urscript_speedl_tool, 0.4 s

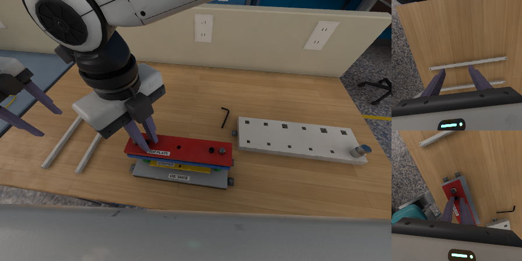R -113 314 178, 0 100 0, 61 0 79, 18. L -449 361 276, 0 100 0, 14 0 99, 73. Camera 449, 0 83 56, 100 0 0

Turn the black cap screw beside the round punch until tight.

speedl(in_tool([0.007, 0.013, -0.001, 0.01, 0.00, -2.10]), a=5) # right
rq_move(220) # right
speedl(in_tool([0.000, 0.000, 0.000, 0.00, 0.00, 0.00]), a=5) # left
rq_move(110) # left
